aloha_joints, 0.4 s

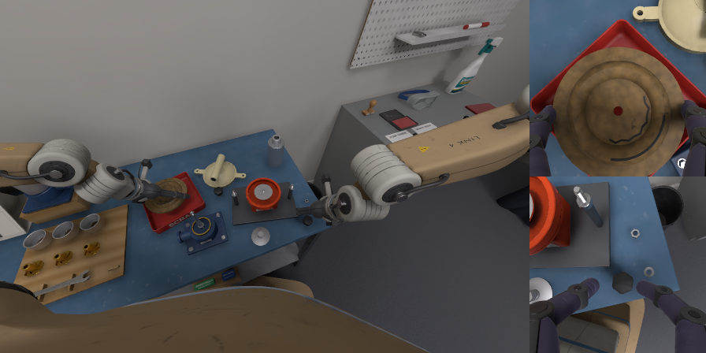R joints 98 14 -120 122 -55 -31 -88, 354 -103 91, 34 18 -92, 20 -97 -12, 39, tips 0 -28 146, 0 28 146. L joints 92 69 -122 123 -45 -35 -137, 371 387 71, 43 2 -90, 2 -100 -1, 126, tips 0 74 146, 0 -72 147. Torso joints 502. Base. Head 7 53. Camera 94 11 603, 59 7 -80, 12 -99 0
[1.610, 1.206, -2.126, 2.149, -0.779, -0.615, -2.391, 1.00, 0.000, 0.074, 0.146, 0.000, -0.072, 0.147, 1.711, 0.237, -2.102, 2.124, -0.964, -0.537, -1.542, 0.31, 0.000, -0.028, 0.146, 0.000, 0.028, 0.146, 0.502, 0.000, 0.000, 0.000, 0.122, 0.927]

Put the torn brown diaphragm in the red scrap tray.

[1.611, 1.198, -2.124, 2.147, -0.781, -0.614, -2.383, 0.91, 0.000, 0.057, 0.151, 0.000, -0.048, 0.152, 1.711, 0.236, -2.103, 2.123, -0.964, -0.536, -1.543, 0.31, 0.000, -0.027, 0.146, 0.000, 0.028, 0.146, 0.502, 0.000, 0.000, 0.000, 0.122, 0.927]
